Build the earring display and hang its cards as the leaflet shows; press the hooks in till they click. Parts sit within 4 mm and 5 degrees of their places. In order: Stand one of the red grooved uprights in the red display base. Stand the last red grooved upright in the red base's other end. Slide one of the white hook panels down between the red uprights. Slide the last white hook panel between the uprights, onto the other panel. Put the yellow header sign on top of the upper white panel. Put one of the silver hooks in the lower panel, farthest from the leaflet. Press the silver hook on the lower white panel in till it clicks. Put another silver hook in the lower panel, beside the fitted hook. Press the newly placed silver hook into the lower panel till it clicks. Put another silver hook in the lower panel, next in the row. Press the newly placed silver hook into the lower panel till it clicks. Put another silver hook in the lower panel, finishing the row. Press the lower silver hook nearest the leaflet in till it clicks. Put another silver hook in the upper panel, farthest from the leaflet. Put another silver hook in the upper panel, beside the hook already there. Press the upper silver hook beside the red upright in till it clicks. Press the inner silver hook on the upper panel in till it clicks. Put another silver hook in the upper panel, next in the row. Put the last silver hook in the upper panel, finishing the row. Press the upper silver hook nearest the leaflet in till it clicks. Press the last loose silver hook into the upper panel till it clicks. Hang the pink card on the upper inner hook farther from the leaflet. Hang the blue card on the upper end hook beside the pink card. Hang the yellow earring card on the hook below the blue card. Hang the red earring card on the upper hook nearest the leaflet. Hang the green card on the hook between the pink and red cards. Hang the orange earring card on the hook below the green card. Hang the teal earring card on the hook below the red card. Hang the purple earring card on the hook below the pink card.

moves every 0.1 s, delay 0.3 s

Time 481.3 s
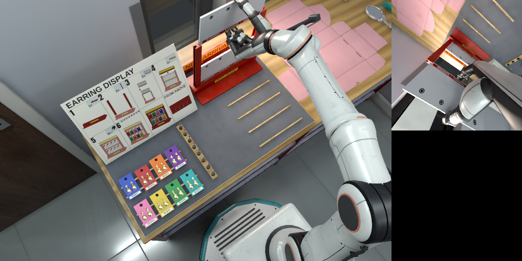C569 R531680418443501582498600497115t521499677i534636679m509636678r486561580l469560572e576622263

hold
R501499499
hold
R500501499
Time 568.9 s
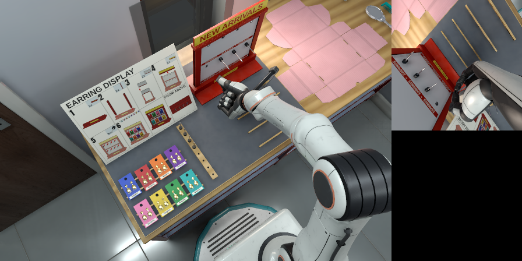C569 R521734391433527569532595494000t526549654i528577657m509564589r485561580l469559573e563613274

R488499513502507510500
R489499511502506509500
R489500508502504508500
R490499505501503506500
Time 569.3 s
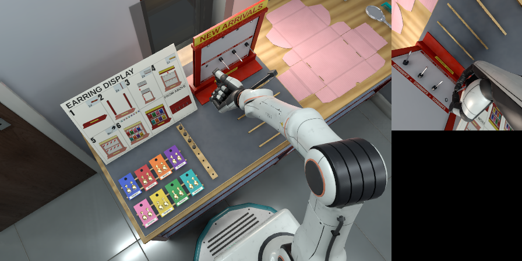C569 R516733398439514578516599494000t526549654i528577657m509564589r485561580l469559573e561616279

R494499503500502504500
R497499501501501502500
R499499500
hold
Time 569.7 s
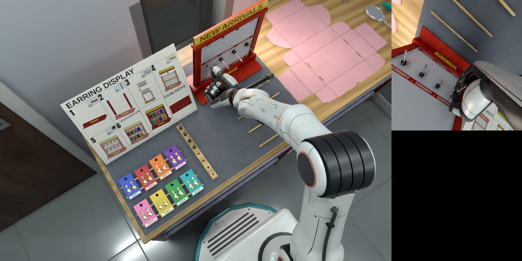C569 R513733402443507582505600495000t526549654i528577657m509564589r485561580l469559573e559618282

hold
hold
hold
hold
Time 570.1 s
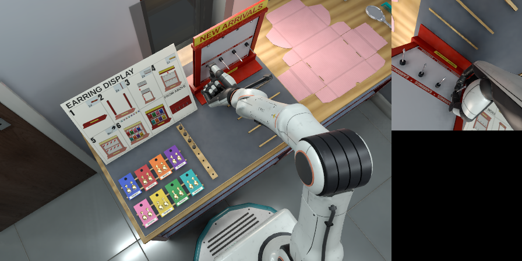C569 R512732403443506582504600496000t526549654i528577657m509564589r485561580l469559573e559618282

R500499498
hold
hold
R500499499
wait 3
Rt504521490
hold
hold
